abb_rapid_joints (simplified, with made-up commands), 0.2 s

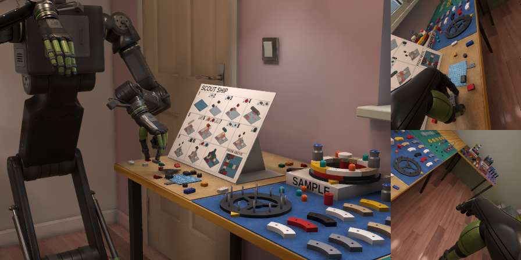R joints 75 43 -57 117 -125 99 -120, 492 -165 347, 0 0 -100, 100 0 0, 96, tips 15 -12 123, 21 106 124, 4 106 125, -13 107 122, -28 104 102. L joints 21 21 -47 108 -6 -94 70, 451 128 63, 1 0 -100, -92 -40 -1, 11, tips 15 -28 125, 15 -66 125, 6 -44 74, -10 -40 66, -22 -39 60. Torso joints 469. Base. Camera 1794 -647 416, -81 57 -17, 57 82 -1
T_ROB_R: MoveAbsJ [74.6,43.0,-56.8,116.8,-125.3,98.8,-120.2], v10, fine, tool0;
T_ROB_R: g_MoveTo 96.0;
T_ROB_R: Set_thumb [14.9,-12.0,123.1];
T_ROB_R: Set_index [21.1,105.6,124.2];
T_ROB_R: Set_middle [3.9,106.3,125.3];
T_ROB_R: Set_ring [-12.5,106.7,121.6];
T_ROB_R: Set_little [-28.2,104.3,102.2];
T_ROB_L: MoveAbsJ [20.8,21.0,-46.9,107.8,-5.9,-93.5,69.5], v10, fine, tool0;
T_ROB_L: g_MoveTo 11.5;
T_ROB_L: Set_thumb [15.1,-28.2,124.5];
T_ROB_L: Set_index [15.2,-65.7,125.3];
T_ROB_L: Set_middle [6.4,-43.6,73.9];
T_ROB_L: Set_ring [-9.7,-40.2,66.1];
T_ROB_L: Set_little [-21.5,-39.2,59.7];
Set_torso [469.0];
Set_base [0.0,0.0,0.0];

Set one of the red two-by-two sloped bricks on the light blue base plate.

T_ROB_L: MoveAbsJ [19.7,17.9,-46.8,109.2,-10.2,-100.5,74.0], v100, fine, tool0;
T_ROB_L: g_MoveTo 12.0;
T_ROB_L: Set_thumb [15.2,-28.5,124.4];
T_ROB_L: Set_index [15.2,-65.7,125.4];
T_ROB_L: Set_middle [6.3,-43.5,74.0];
T_ROB_L: Set_ring [-9.7,-40.1,65.6];
T_ROB_L: Set_little [-21.4,-39.2,59.8];
